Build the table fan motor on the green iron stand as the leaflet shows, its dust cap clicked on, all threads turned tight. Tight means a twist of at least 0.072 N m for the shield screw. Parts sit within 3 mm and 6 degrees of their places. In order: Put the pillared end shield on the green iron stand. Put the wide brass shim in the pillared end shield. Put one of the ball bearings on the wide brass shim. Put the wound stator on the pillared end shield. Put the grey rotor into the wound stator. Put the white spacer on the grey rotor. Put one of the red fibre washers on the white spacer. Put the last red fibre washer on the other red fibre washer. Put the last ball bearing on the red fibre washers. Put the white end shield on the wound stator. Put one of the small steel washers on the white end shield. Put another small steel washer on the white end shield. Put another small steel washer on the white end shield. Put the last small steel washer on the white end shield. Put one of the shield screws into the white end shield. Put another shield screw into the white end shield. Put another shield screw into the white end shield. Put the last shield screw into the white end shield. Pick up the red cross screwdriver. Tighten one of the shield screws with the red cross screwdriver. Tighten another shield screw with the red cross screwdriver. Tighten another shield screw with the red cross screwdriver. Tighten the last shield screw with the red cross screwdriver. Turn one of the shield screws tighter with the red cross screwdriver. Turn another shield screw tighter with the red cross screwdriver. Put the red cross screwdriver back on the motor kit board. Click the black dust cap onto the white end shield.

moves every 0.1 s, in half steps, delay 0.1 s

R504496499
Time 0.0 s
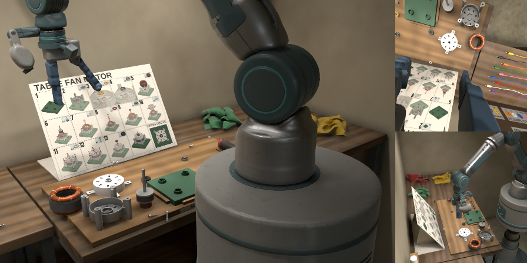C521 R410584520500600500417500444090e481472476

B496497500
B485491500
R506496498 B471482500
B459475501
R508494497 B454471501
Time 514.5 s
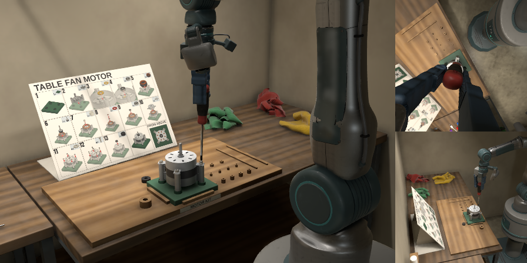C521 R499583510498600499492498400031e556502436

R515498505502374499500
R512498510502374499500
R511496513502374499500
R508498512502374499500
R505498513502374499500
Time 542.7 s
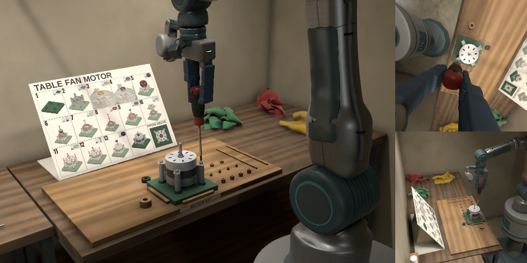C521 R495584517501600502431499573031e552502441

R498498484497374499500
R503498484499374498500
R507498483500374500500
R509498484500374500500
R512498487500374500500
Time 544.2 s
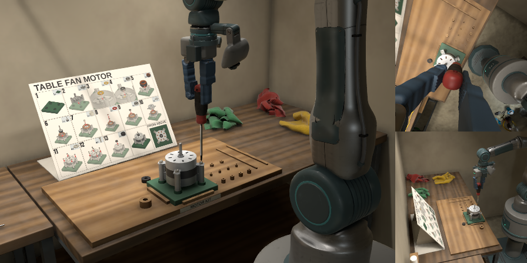C521 R502584513500600498585499448031e555502438

R500498513500374500500
R498498513500382500500
R498496507500422500500
hold
R501498497501494502500
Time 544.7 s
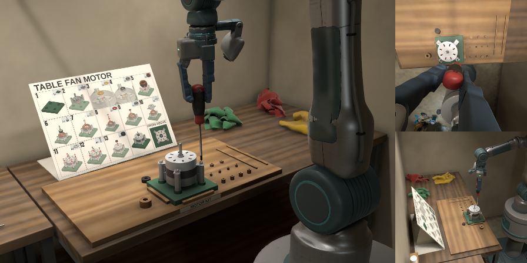C521 R501584516502600499595498532031e554502440

hold
R502498499
hold
hold
hold
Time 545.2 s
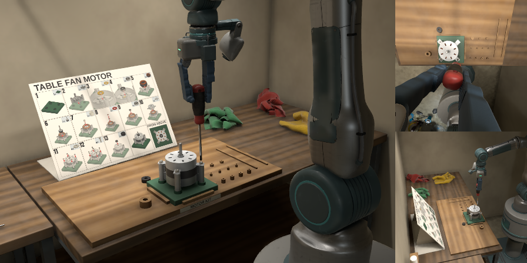C521 R501584516501600499594499534031e554502440

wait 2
R501498497
R501500496
hold
R501502497
R502506499
R503512497500508500500
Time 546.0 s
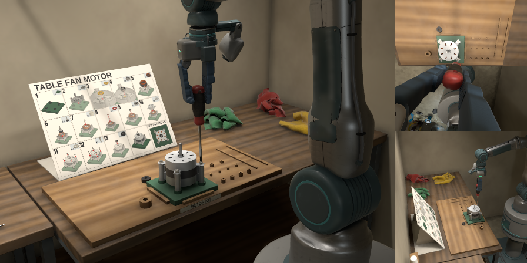C521 R501584516501600499594499534031e554502440

R504508492500548500500
R503508486500594500500
R502508482498620501500
R497508480498628501500
R493508481498628501500
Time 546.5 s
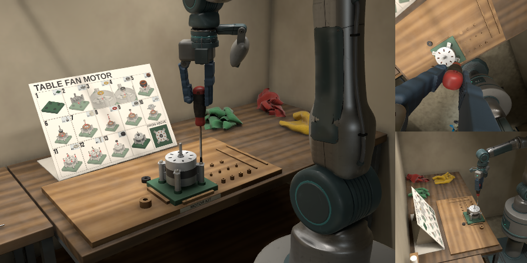C521 R502585514500600499596500471031e555502438

R489506483498628501500
R488506485499628503500
R487506488499620503500
R490506491497578503500
R494506496497532503500
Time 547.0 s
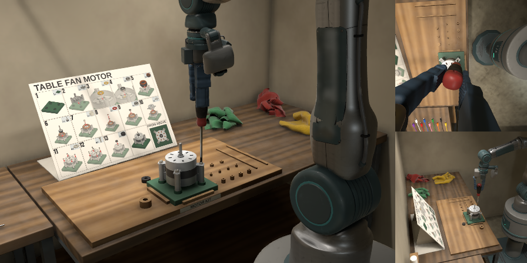C521 R499585511500600500521500402031e556502437

R499506496
hold
hold
R494506496499550503500
R486506497499598503500
R483506500499626503500
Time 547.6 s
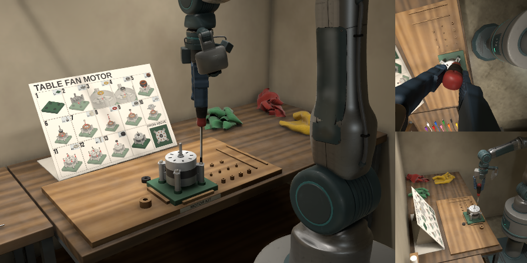C521 R498585511499600500505500400031e556502437

R485506505499628503500
R488506508499628504500
R491506510499618504500
R495506504499578504500
R498504501499534503500
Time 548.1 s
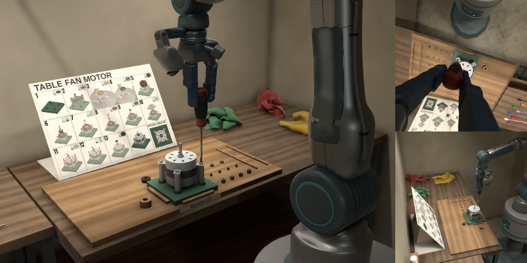C521 R495585512500600501415500448031e554502439

hold
hold
R499504503499548503500
R497504510501598502500
R498504513501626502500
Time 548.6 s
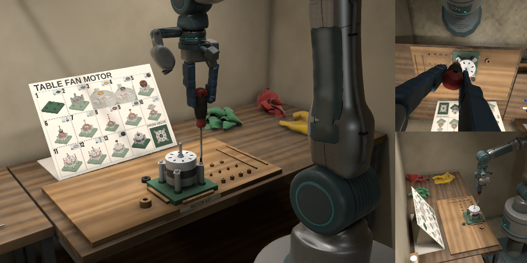C521 R494585514500600502402500481031e553502440

R503504514501628502500
R509504514501628504500
R510504511501620504500
R508504506501578502500
R503504501
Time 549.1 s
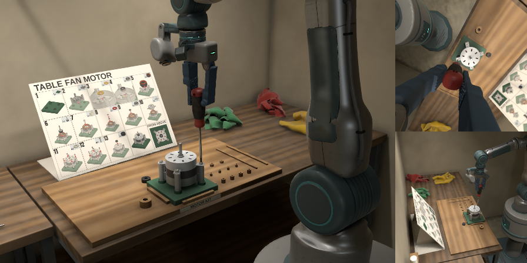C521 R496585517501600501435500576031e552502442

R502504499501506502500
hold
hold
R504504501500548500500
R511504502500598500500
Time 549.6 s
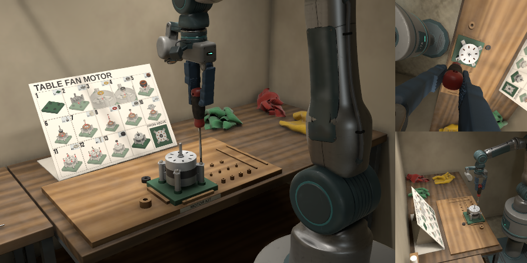C521 R496585517501600501440500580031e552502442

R516504503501624502500
R518504498501626502500
R518504496500626500500
R516504492500618500500
R511504494500578500500
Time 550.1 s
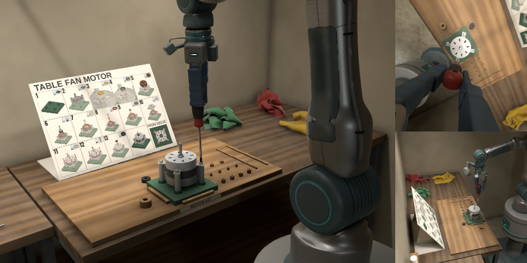C521 R499585518501600500531499595031e553502442

R506504494500534500500
R503504497499510498500
hold
hold
hold
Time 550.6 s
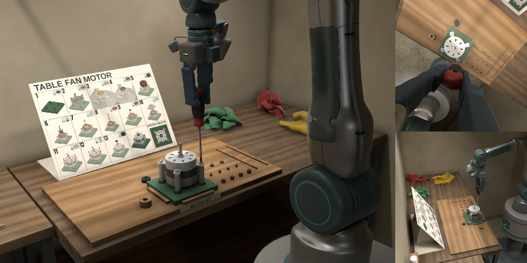C521 R500585518501600500561499579031e553502441

R501496497
R501490497499492498500
R496488499499452498500
R492488501500406500500
R485494501500380500500
R484496497500376500500
